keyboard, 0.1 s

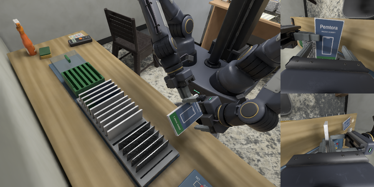R 195 488 420, 44 72 -54, 46 -70 -55, 10. L 202 498 367, -45 71 54, 45 70 -55, 103. Base. Camera 1449, 1 73 68, 100 -2 0

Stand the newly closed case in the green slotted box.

R> a16 w7 q2 j1 x3 L> d5 r8 s6
